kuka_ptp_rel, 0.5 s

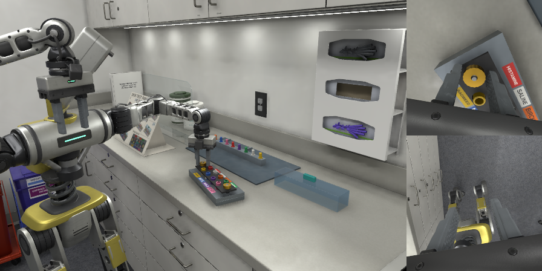R joints 151 27 -114 84 141 -105 52, 369 -135 406, 0 0 -100, 0 -100 0, 47. L joints 94 114 -97 120 87 -89 116, 237 489 63, 0 0 -100, 94 33 0, 36. Torso joints 447. Base. Camera 1080 -510 610, -61 73 -31, 77 63 -4

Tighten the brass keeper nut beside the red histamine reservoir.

L: PTP_REL {A1 -0.04, A2 -0.02, A3 0.01, A4 -0.06, A5 0.03, A6 0.00, A7 0.28}
L: GRIP(0.0)
